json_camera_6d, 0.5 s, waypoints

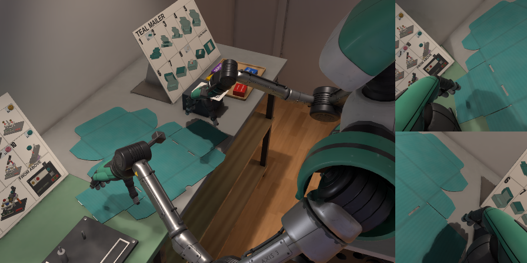R 14 -51 1356, 6 79 61, -79 -34 52, 96, tips 15 -12 123, 21 106 124, 4 106 125, -13 107 122, -28 104 102. L -205 157 1061, 5 77 63, 79 36 -50, 96, tips 15 12 123, 21 -106 124, 4 -106 125, -13 -107 122, -28 -104 102. Base. Camera 1635, -1 -77 -64
{"right": {"position": [0.014, -0.051, 1.356], "rotation": [-0.615, 0.513, -0.598, -0.786, -0.341, 0.515], "gripper": 0.096, "thumb": [0.015, -0.012, 0.123], "index": [0.021, 0.106, 0.124], "middle": [0.004, 0.106, 0.125], "ring": [-0.013, 0.107, 0.122], "little": [-0.028, 0.104, 0.102]}, "left": {"position": [-0.205, 0.157, 1.061], "rotation": [0.616, -0.521, 0.591, 0.786, 0.363, -0.500], "gripper": 0.096, "thumb": [0.015, 0.012, 0.123], "index": [0.021, -0.106, 0.124], "middle": [0.004, -0.106, 0.125], "ring": [-0.013, -0.107, 0.122], "little": [-0.028, -0.104, 0.102]}, "base": [0.000, 0.000, 0.000]}

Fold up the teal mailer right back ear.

{"right": {"position": [0.012, -0.027, 1.378], "rotation": [-0.621, 0.510, -0.595, -0.782, -0.351, 0.516], "gripper": 0.096, "thumb": [0.015, -0.012, 0.123], "index": [0.021, 0.106, 0.124], "middle": [0.004, 0.106, 0.125], "ring": [-0.013, 0.107, 0.122], "little": [-0.028, 0.104, 0.102]}, "left": {"position": [-0.284, 0.140, 1.130], "rotation": [0.618, -0.517, 0.592, 0.784, 0.350, -0.512], "gripper": 0.096, "thumb": [0.015, 0.012, 0.123], "index": [0.021, -0.106, 0.124], "middle": [0.004, -0.106, 0.125], "ring": [-0.013, -0.107, 0.122], "little": [-0.028, -0.104, 0.102]}, "base": [0.000, 0.000, 0.000]}
